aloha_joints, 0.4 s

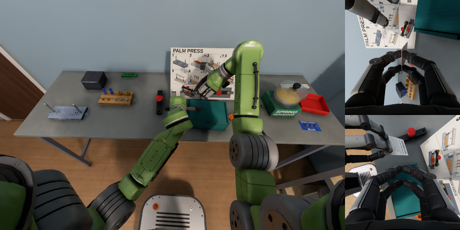R joints 2 4 91 25 85 -140 80, 574 -96 213, 13 48 -87, 97 -26 0, 0, tips 18 -7 146, 18 6 146, -18 7 146, -18 -6 146. L joints -38 -38 80 77 -12 -82 59, 553 1 190, 87 1 -50, -50 0 -87, 0, tips 19 5 146, 18 -6 146, -18 -6 146, -18 5 145. Torso joints 609. Base. Head 3 54. Camera 106 3 685, 58 3 -81, 5 -100 0
[-0.663, -0.657, 1.394, 1.335, -0.205, -1.432, 1.030, 0.00, 0.019, 0.005, 0.146, 0.018, -0.006, 0.146, -0.018, -0.006, 0.146, -0.018, 0.005, 0.145, 0.041, 0.061, 1.580, 0.439, 1.480, -2.443, 1.390, 0.00, 0.018, -0.007, 0.146, 0.018, 0.006, 0.146, -0.018, 0.007, 0.146, -0.018, -0.006, 0.146, 0.609, 0.000, 0.000, 0.000, 0.052, 0.949]

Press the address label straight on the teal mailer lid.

[-0.658, -0.662, 1.395, 1.341, -0.202, -1.430, 1.027, 0.00, 0.019, -0.004, 0.142, 0.018, 0.011, 0.137, -0.018, 0.009, 0.138, -0.018, -0.007, 0.140, 0.036, 0.061, 1.581, 0.440, 1.477, -2.442, 1.392, 0.00, 0.018, -0.004, 0.144, 0.018, 0.003, 0.144, -0.018, 0.004, 0.144, -0.018, -0.003, 0.144, 0.609, -0.001, -0.097, -0.034, 0.050, 0.950]
